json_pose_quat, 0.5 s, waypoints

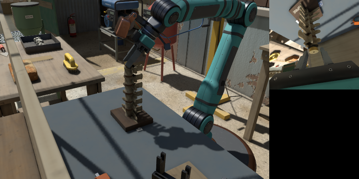R 477 46 265, 59 -15 -79, 25 97 0, 42. Camera 794 828 579, -36 -81 -46, -91 40 0
{"arm": {"position": [0.477, 0.046, 0.265], "rotation": [0.322, 0.120, 0.938, -0.039], "gripper": 0.042}}

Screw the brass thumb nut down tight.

{"arm": {"position": [0.478, 0.046, 0.264], "rotation": [0.007, 0.117, 0.993, 0.000]}}
